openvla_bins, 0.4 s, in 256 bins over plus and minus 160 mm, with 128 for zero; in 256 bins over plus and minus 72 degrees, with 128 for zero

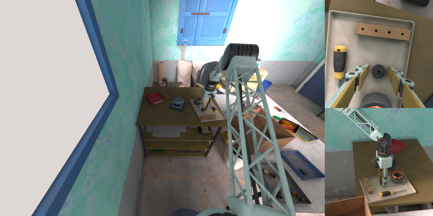R 439 4 1216, 0 76 66, -99 9 -11, 62. Base. Camera 837, 0 -75 -66

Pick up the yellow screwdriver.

134 111 113 132 128 128 75 128 128 128
